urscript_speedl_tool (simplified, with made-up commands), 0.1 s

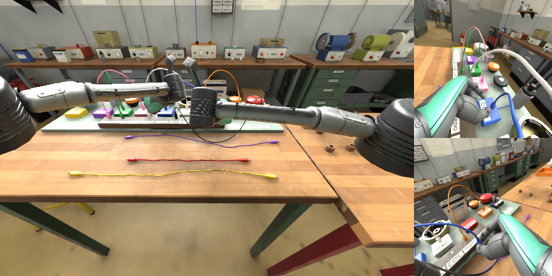R 7 248 427, -37 68 64, 87 0 50, 2, tips 12 32 125, 16 54 126, 7 44 67, -10 41 60, -22 41 54. L -195 271 554, 2 68 73, 100 -2 -1, 10, tips 15 -29 124, 15 -65 125, 7 -43 74, -10 -40 66, -21 -39 59. Base. Head 0 27. Camera 1221, 0 64 77, 100 0 0

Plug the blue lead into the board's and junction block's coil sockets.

right: speedl(in_tool([0.082, -0.036, 0.073, 0.00, 0.00, 0.00]), a=5)
right: rq_move(255)
right: set_thumb([0.000, 0.000, 0.000])
right: set_index([0.000, 0.000, 0.000])
right: set_middle([0.000, 0.000, 0.000])
right: set_ring([0.000, 0.000, 0.000])
right: set_little([0.000, 0.000, 0.000])
left: speedl(in_tool([-0.059, -0.058, -0.168, 0.00, 0.00, 0.00]), a=5)
left: rq_move(234)
left: set_thumb([0.001, -0.035, -0.005])
left: set_index([0.001, 0.021, 0.000])
left: set_middle([0.000, 0.000, 0.000])
left: set_ring([0.000, 0.000, 0.000])
left: set_little([0.000, 0.000, 0.000])
set_base([0.000, 0.000, 0.00])
set_head([0.00, 0.00])
